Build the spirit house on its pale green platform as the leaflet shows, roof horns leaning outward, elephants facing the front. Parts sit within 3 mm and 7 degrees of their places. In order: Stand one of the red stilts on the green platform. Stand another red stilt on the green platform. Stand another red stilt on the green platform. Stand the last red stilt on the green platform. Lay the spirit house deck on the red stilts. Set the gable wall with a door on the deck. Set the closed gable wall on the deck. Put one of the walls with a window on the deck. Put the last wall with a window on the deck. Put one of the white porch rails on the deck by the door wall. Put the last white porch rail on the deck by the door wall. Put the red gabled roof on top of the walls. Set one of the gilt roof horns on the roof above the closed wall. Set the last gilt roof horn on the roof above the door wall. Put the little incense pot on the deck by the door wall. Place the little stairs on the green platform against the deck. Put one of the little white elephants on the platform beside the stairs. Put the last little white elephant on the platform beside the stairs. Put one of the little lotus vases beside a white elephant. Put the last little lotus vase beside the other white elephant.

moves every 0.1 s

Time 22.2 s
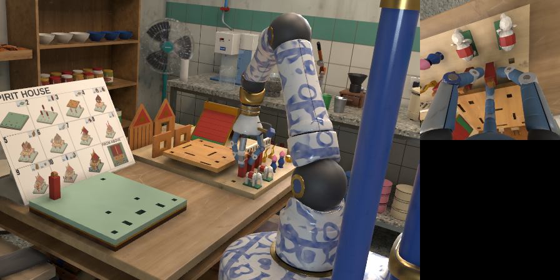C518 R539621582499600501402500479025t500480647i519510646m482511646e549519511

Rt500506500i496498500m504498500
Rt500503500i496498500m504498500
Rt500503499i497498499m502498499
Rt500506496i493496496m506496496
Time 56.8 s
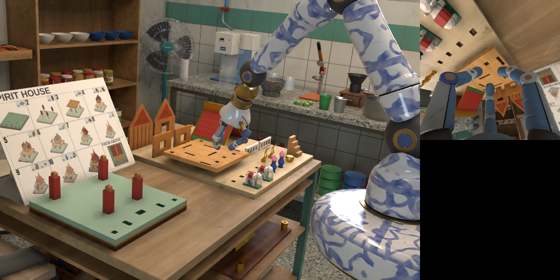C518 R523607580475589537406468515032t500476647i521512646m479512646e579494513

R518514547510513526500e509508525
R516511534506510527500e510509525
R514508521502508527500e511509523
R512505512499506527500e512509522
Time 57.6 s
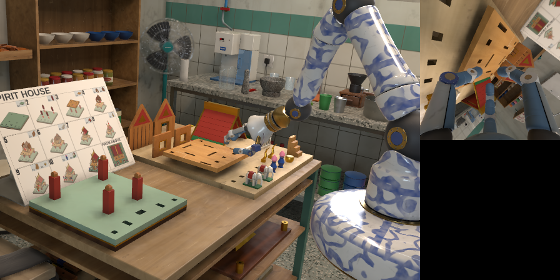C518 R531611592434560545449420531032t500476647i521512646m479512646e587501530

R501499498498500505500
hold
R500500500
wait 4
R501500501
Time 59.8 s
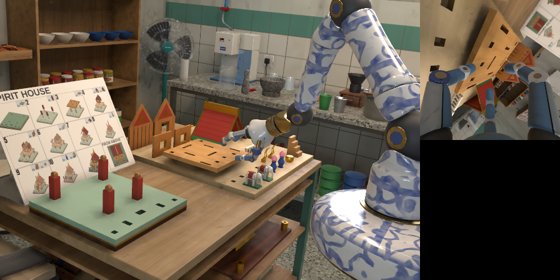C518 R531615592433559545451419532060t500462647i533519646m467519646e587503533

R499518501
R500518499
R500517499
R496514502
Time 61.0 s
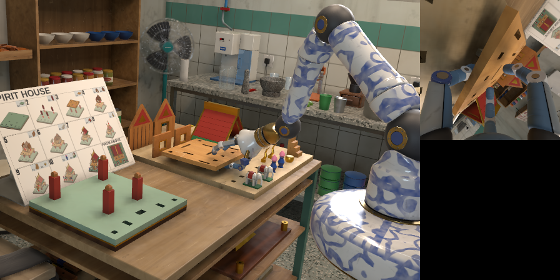C518 R524623597431556546453417530054t500464647i530517646m470517646e581513539

R503495499503500504500i496497500m504498500
R502496498503500504500i496497500m504498500
R503496498503500504500i496498500m504498500
R502496498502500504500i496498500m504498500
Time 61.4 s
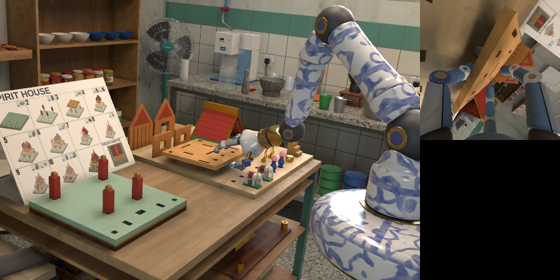C518 R525621596428550548458413527048t500462647i525515646m475515646e581513540

R502496499502500504500i496498500m504497500
R502496499503500504500i496498500m504497500
R502496498503500504500i496498500m504497500
R502496498503500504500i496498500m504498500
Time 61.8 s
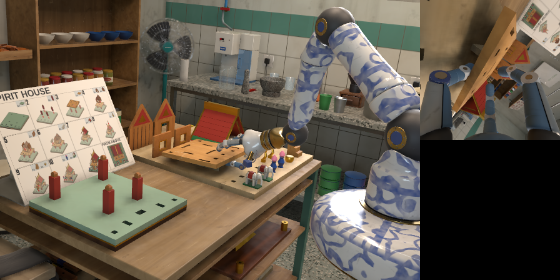C518 R525619596425544550463410524041t500462647i521512646m479512646e582514541

R502496499503500504500i496497500m504498500
R502497499502500504500i496497500m504498500
R502497499502500504500i496497500m504498500
R502496499503500504500i496498500m504498500
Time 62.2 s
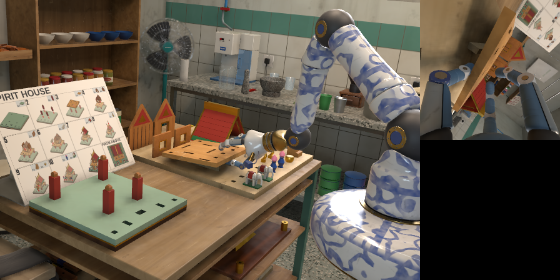C518 R526618596423538551468407521035t500462647i517509647m484510647e582516542

R502497499503500503500i496498500m504498500
R501498499i496498500m504497500
R500499499500500501500i496498500m504497500
R500499500i496498500m504497500
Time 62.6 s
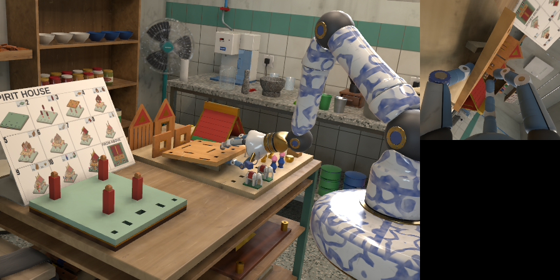C518 R526617595422535552471406519028t500461647i512507647m488507647e582516543

Ri496497500m505498500
Ri496497500m505498500
Ri495497500m505498500
Ri495498500m505497500
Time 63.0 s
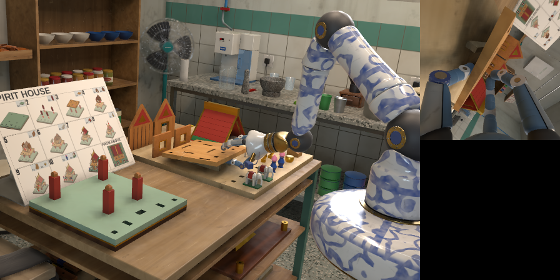C518 R526617595422535552471406519021t500461647i508504647m493504647e582517543

Ri495498500
Rt500510497i490495493m510494493
Rt500521493i478488482m522488482
Rt500531487i469483469m532483469
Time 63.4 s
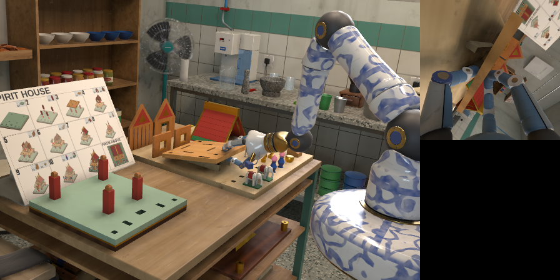C518 R526617595422535552471406519010t500472644i505498644m495499645e582516543

Rt500526488i469486469m532485468
Rt500525489i467485470m534485469
Rt500524489
hold
Ri467485469
hold
R500498499501500500500
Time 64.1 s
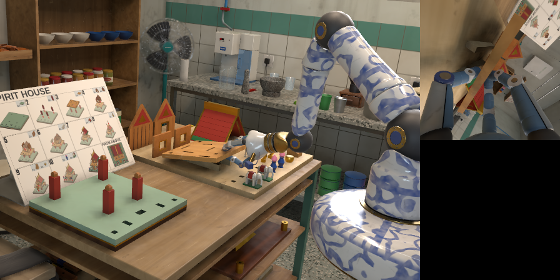C518 R526617595422534552471406519008t500473644i505499645m495499645e582517543

R500490499503500504500
R501483500505500508500
R501478500507500510500t500523489i466484469m534484468
R501477499508500511500i466484468m534484467
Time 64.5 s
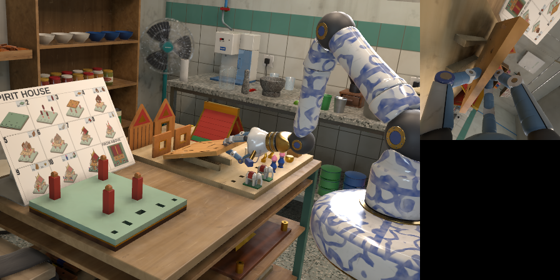C518 R526611595419523554480403513006t500476643i505499645m495499645e583517544

R501476499508500511500
R501476500508500511500m535483466
R500479500507500511500
R500483500506500509500t500519492i465482466
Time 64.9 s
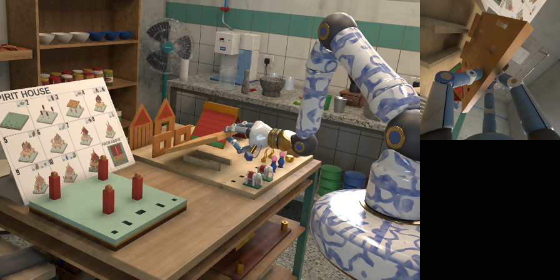C518 R526601595417506555495400503005t500478642i505501646m495501646e585518545

R500489501504500506500
R500494500
R500498500501499502500
hold
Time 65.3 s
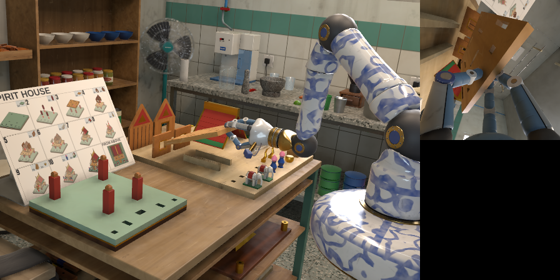C518 R526598595417500555500400500005t500478642i505501646m495501646e586518546

R500499500501500501500
hold
R500499499501500501500
hold
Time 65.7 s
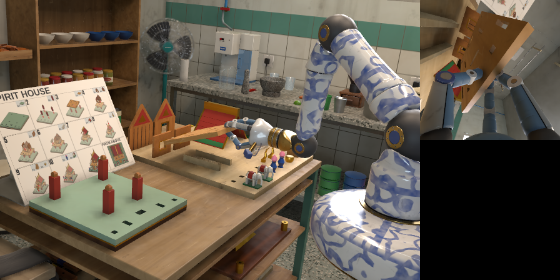C518 R526598595417500555500400500005t500478642i505501646m495501646e585519546

R500499500
R500499500501500501500
hold
hold
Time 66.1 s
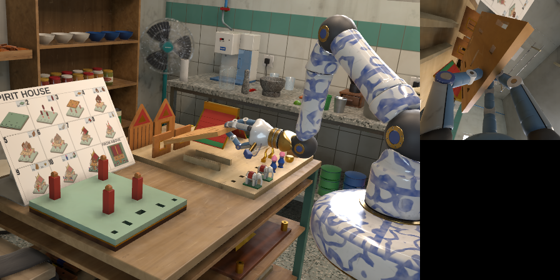C518 R526598595417499555500400499005t500478642i505501646m495501646e585519546

R493498488
R485498475501500502500
R478496465
R475495462502500502500
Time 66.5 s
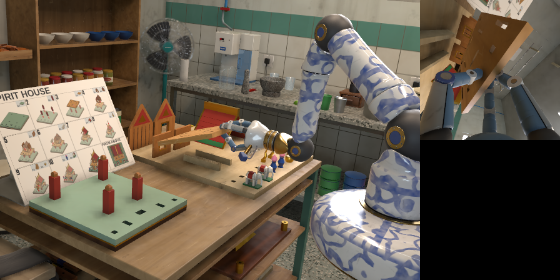C518 R521598587417498555501400499005t500478642i505501646m495501646e582518544

R473493461502500502500
R472491460502500503500
R471489462502500503500
R471488463502500503500
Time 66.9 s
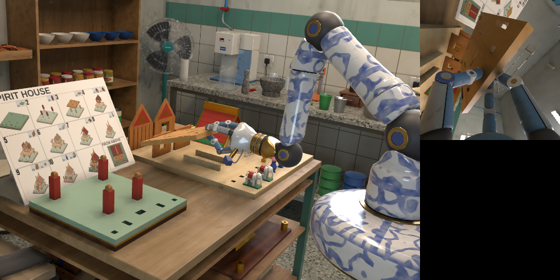C518 R510594570417495555504400497005t500478642i505501646m495501646e574517538

R469488463502500503500
R469489464503499503500
R469491464
R469493463502500502500
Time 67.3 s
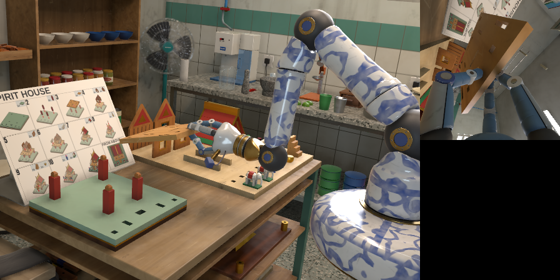C518 R497590555417492555507400494005t500478642i505501646m495501646e566517531

R469495462502500503500
R469496462
R470498463502500502500
R470499462502500502500
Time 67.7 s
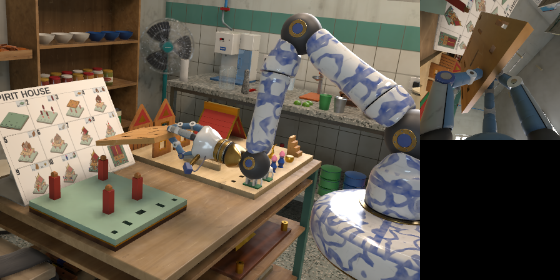C518 R486589541417489555509401493005t500478642i505501646m495501646e557520523

R470501461
R470501462501499502500
R471502462502499502500
R471504461502500502500
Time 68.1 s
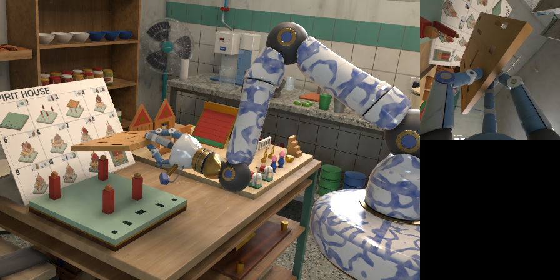C518 R472590523417486555511401491005t500478642i505501646m495501646e549525515

R473505463501500502500
R477506468
R484509477
R491511487
